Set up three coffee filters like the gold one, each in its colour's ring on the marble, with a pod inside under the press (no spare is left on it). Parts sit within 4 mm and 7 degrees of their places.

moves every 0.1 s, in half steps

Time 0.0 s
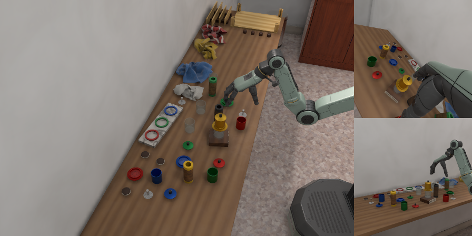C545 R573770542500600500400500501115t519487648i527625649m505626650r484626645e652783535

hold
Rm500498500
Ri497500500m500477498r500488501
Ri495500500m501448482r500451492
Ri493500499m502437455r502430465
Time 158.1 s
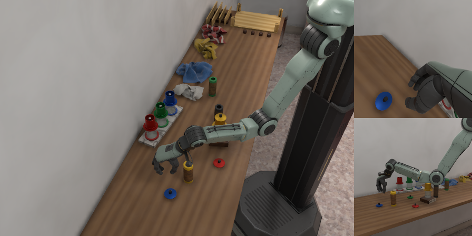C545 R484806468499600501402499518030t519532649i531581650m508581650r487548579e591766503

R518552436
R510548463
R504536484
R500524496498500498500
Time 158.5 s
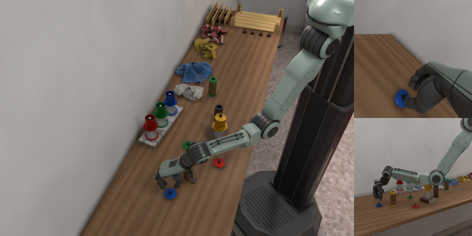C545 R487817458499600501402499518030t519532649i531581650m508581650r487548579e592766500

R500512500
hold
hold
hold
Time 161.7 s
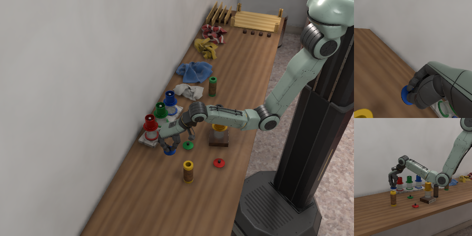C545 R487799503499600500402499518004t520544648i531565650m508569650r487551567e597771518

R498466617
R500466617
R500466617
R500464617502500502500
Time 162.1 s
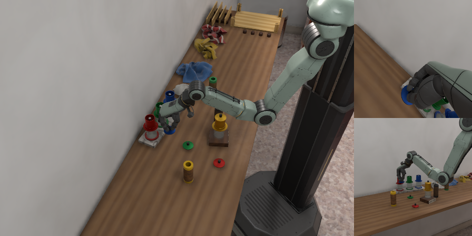C545 R486792529499600500402499518004t520544648i531565650m508569650r487551567e596771526

R500466615
R498466615
R498466617
R500466617
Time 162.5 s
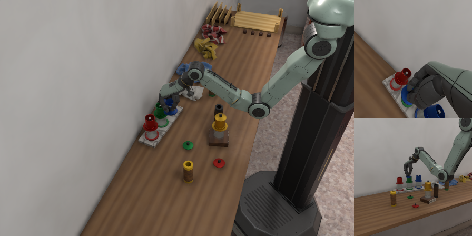C545 R486784554498600500402498518004t520544648i531565650m508569650r487551567e591768536

R500470617
R500474617
R500484615
R500496605
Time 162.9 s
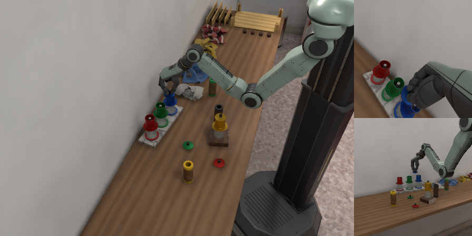C545 R486779580498600500402498518004t520544648i531565650m508569650r487551567e586763548

R501516579
R500530548502502502500
R500530520
R502522504
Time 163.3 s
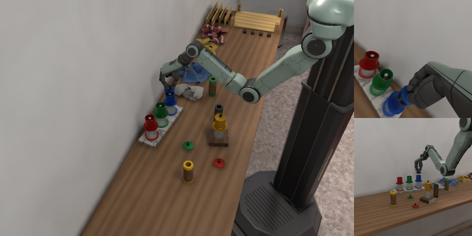C545 R486784593498600500402498518004t520544648i531565650m508569650r487551567e586762553

R500512498
R500506500
hold
hold
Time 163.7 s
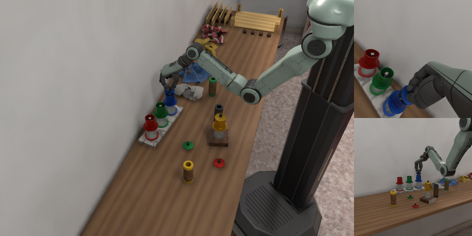C545 R486786593497600501402497518004t520544648i531565650m508569650r487551567e587763552

hold
hold
hold
R500504496
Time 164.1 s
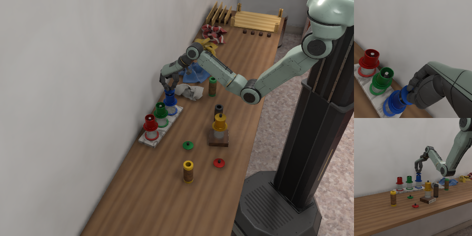C545 R486786593497600501402497518004t520544648i531565650m508569650r487551567e587763552

R502512496500498502500
R502516496
R502516498500500500500
R498512500
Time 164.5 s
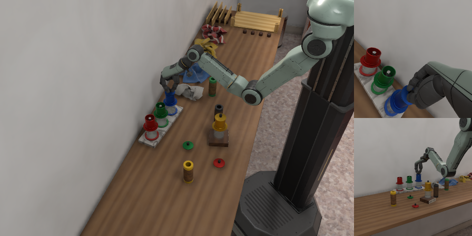C545 R487789592497600501402497518004t520544648i531565650m508569650r487551567e589764551

R498508500t500509497
R500504500
hold
hold
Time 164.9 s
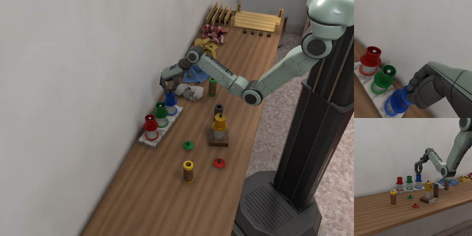C545 R486790592497600501402497518004t519544648i531565650m508569650r487551567e589764551

hold
hold
Rt500504499i499498500m500497499
Rt500500501i500499500m500499500
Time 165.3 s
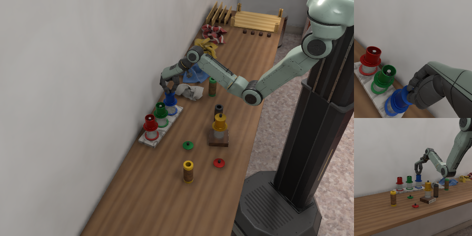C545 R486790592497600501402497518004t519544648i531565650m508569650r487551567e589764551

Rt500499500i500501500m500501500
R500500500500498498500
Rt500500499i500502499m500501499
R500496500t500499500i500502500m500501500
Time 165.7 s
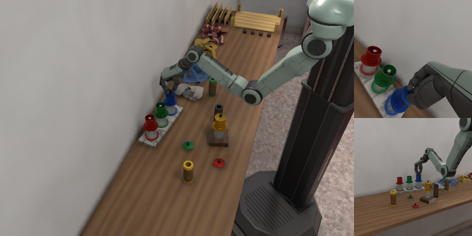C545 R486790592498600501401498517008t519542648i531567650m508570650r487551567e588764552

R500484498t500495500i500506500m500505500r500500501
R503472492500502500500t500491500i500512500m500510500r500498506
R509468473t500491500i500512500m500509500r500497508
R518474448r500497508
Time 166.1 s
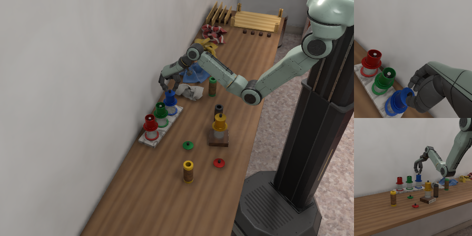C545 R487785590498600501402498518026t519534648i531578649m508579650r487549572e588764551

R528496421r500499506
R536518402498500498500r500500504
R539534396
R536540398
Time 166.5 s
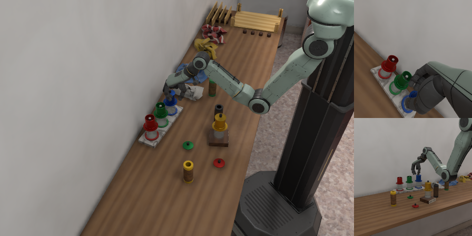C545 R494788570498600501402498518030t519531648i531581650m508581650r487548579e597770540

R536546402r500500501
R536550404
R534552403
R533556405
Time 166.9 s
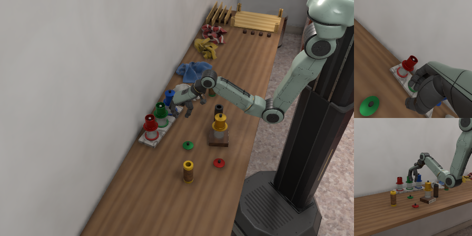C545 R502798548498600501402498518031t519531648i531581650m508581650r487548580e611776530

R532562413
R529566423
R521562444498500498500
R512554467
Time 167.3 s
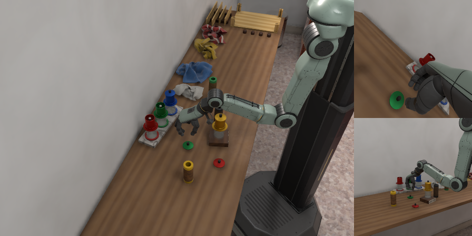C545 R508812532499600501402499518031t519531648i531581650m508581650r487548580e622778526

R504540486
R500526496
R500512500
hold
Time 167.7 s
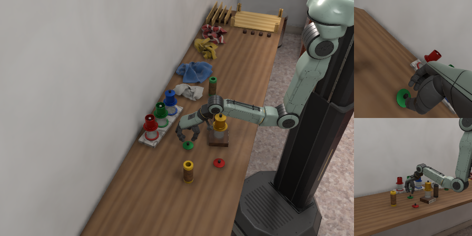C545 R509818530500600500402500518031t519531648i531581650m508581650r487548580e624778525

hold
hold
hold
R500510500t501503500i500497500m500497500
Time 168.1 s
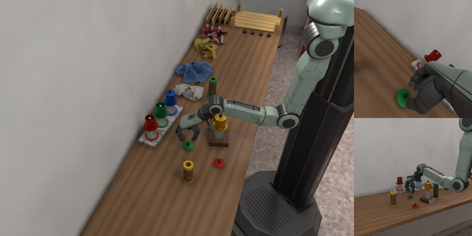C545 R509818530499600500402499518031t519531648i531581650m508581650r487548580e624778525

R500518500500500498500t501504500i500496500m500495500
R500524500t500504500i500496500m500495500
R498524500t500504500i500496500m500495500
R500524500t500503500i500496500m500495500
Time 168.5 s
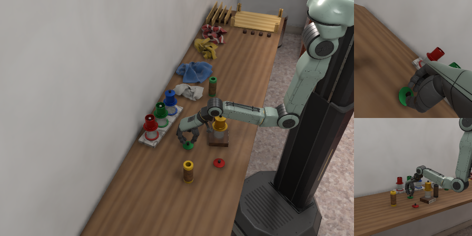C545 R509822530500600500402500518022t519535648i531577650m508576650r487548580e624778525

R500518500t500503500i500496500m500495500
R502512500t500503500i500496500m500495500
R500508500t500504500i500495500m500495500
Rt500504500i500495500m500495500
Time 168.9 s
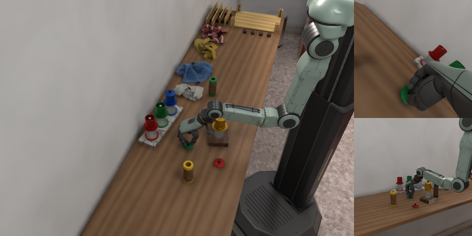C545 R509826530500600500402500518011t520540648i531571650m508569650r487548580e625778525

Rt500504500i500495500m500495500
Rt500499500i500495500m500499500
hold
Rt500505498i499499499m500497498
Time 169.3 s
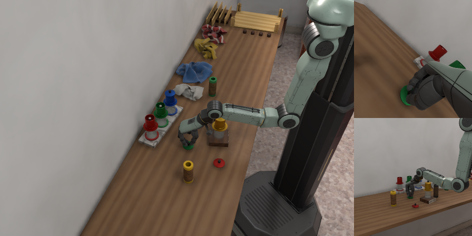C545 R509826530500600500402500518008t520539649i532566650m508566650r487548580e625778525

Rt501510498i499499499m500496498r500500497
Rr500500496
Ri499497499
R500498500t500506498r500500496
